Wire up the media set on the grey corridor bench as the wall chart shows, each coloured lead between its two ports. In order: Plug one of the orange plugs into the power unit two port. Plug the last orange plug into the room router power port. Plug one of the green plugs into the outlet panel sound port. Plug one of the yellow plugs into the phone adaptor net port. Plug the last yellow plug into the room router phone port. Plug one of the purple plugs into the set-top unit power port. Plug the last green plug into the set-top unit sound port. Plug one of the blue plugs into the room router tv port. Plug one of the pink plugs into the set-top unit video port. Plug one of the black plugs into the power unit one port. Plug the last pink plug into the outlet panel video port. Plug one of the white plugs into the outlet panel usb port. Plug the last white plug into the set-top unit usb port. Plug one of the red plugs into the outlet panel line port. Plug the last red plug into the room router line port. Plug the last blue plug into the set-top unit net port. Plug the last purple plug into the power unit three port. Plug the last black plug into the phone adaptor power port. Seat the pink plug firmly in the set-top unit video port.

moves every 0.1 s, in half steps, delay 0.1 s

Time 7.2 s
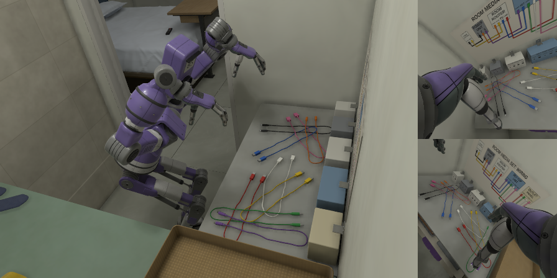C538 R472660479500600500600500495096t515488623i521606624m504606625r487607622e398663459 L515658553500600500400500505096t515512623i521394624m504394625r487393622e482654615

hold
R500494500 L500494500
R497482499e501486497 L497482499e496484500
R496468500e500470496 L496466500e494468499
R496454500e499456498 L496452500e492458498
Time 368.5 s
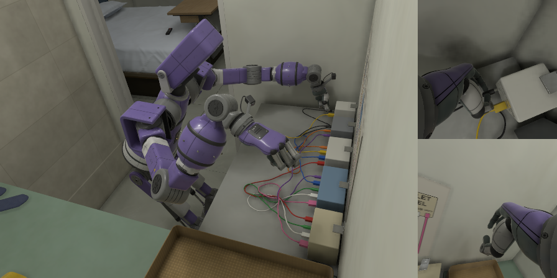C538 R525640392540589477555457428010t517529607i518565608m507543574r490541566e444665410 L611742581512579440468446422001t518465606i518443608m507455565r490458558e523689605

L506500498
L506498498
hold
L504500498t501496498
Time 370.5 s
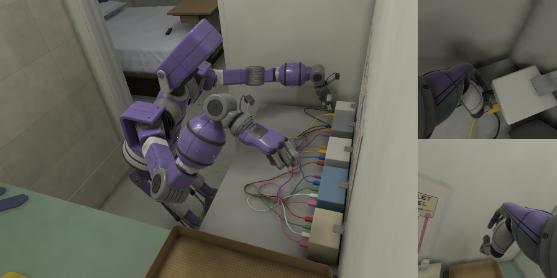C538 R525640392540589477555457428010t517529607i518565608m507543574r490541566e444665410 L614742579512580441469446422000t516464606i519443608m507455563r490457556e526688599

hold
hold
L502500495
L496502502
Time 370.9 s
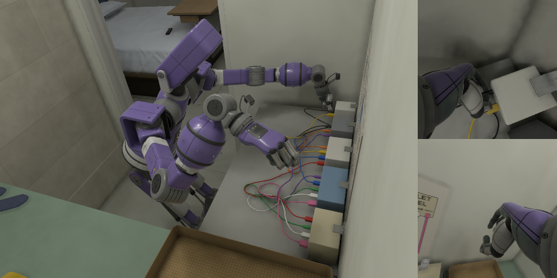C538 R524640392540589477555457428010t517529607i518565608m507543574r490541566e444665410 L615742579512580441469446422000t516463606i519443608m507455563r490457556e526688599

L494502502
L494502502
L497502499t503485491i503515490
L502502499t502490495i502510494
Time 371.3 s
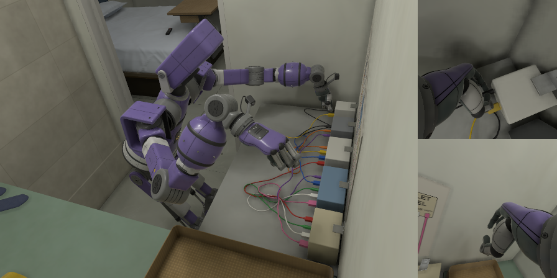C538 R525640392540589477555457428010t517529607i518565608m507543574r490541566e444665410 L614742579512579440468446422000t518464606i519444608m507455563r490457556e525689602

Lt500496498i500504498
Lt500501500i500499500
Lt500501500
Lt500502500i500498500
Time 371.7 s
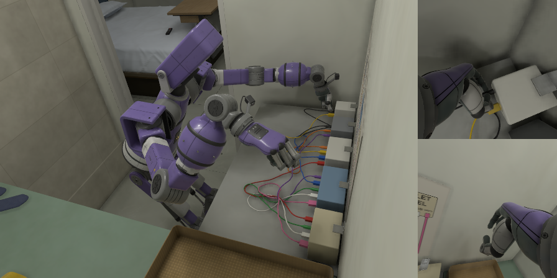C538 R525640392540589477555457428010t517529607i518565608m507543574r490541566e444665410 L614742580512579440468446422002t518466606i519442608m507455563r490457556e525689601

Lt500502500i500497500
Lt500506501i499493500m500500502r500501502
Lt500508502i499493500m500501506r500501505
Lt500505500i499495499r500503506
Lt500500499m499500506r500502507
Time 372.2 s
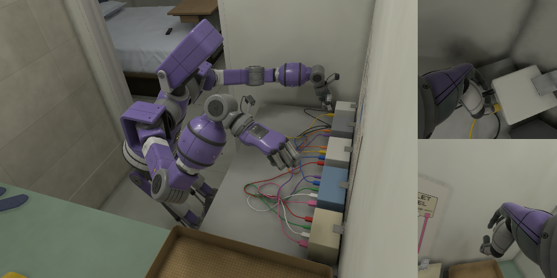C538 R525640392540589477555457428010t517529607i518565608m507543574r490541566e444665410 L614742579512579440468446422012t518472607i518435608m507456567r490458559e525689601

Lm499500506r500501505
Lr500500504
hold
Li500501500
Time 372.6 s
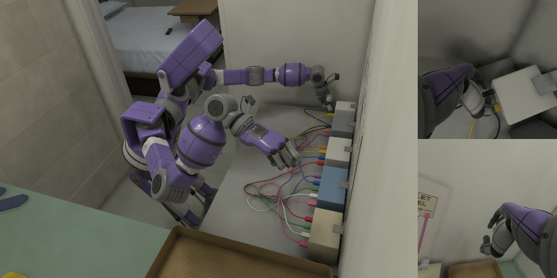C538 R525640392540589477555457428010t517529607i518565608m507543574r490541566e444665410 L614742579512579440468446422011t518471606i518434608m506456573r490460566e525689601

Lm500500501
L498496501
L498476510502502499500
L493454518504506498500
L477434518510514498500
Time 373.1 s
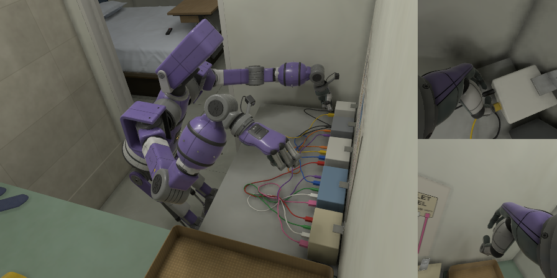C538 R525640392540589477555457428010t517529607i518565608m507543574r490541566e444665410 L614739581512580441467447422010t518471606i518435608m506457574r490460566e524687604

L463426509517522499500
L456424488521528498500e486470543
L456424469521530498500
L458426453522530495500
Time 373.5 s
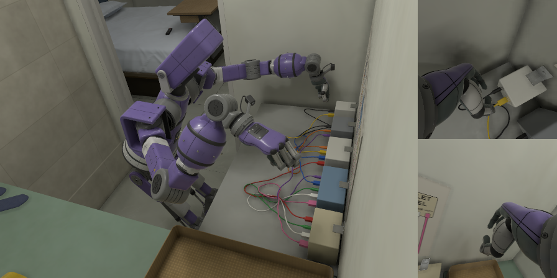C538 R525640392540589477555457428010t517529607i518565608m507543574r490541566e444665410 L606724581505586450454457422010t518471606i518435608m506457574r490460566e521682612

L461426445522530495500
L464430439521530493500
L467432438519528494500
L471442443517524495500
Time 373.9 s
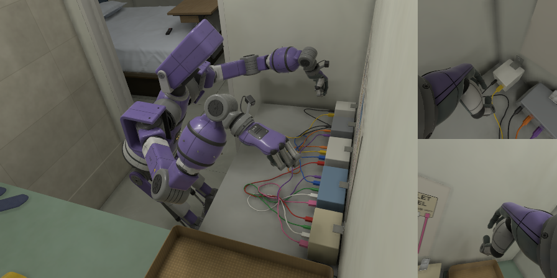C538 R525640392540589477555457428010t517529607i518565608m507543574r490541566e444665410 L598710570500593463436472428010t518471606i518435608m506457574r490460566e522678611

L477454456514520496500
L487474475507512497500
L494488492
hold
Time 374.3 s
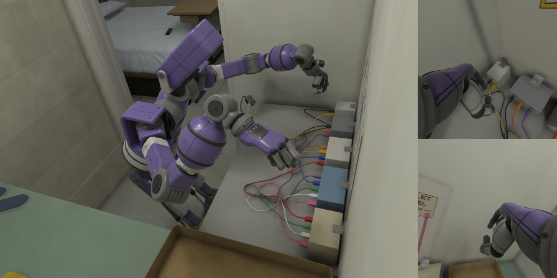C538 R525640392540589477555457428010t517529607i518565608m507543574r490541566e444665410 L594702563499596471428480434010t518471606i518435608m506457574r490460566e524676609

hold
hold
Rt500497504i499504506
Rt500487513i497517515
Rt501475518i498531517
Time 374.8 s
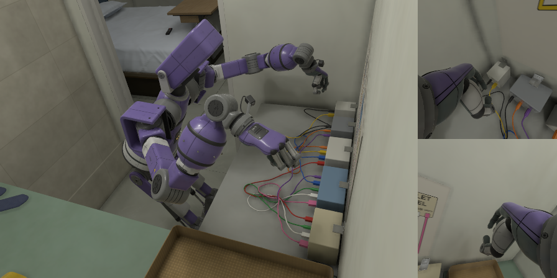C538 R525640392540589477555457428013t517527609i517567611m507543574r490541566e444665410 L594701563499596471428479434010t518471606i518435608m506457574r490460566e524676609

Rt499466513i499535509
Rt499472504
Rt497484499
Rt498492498
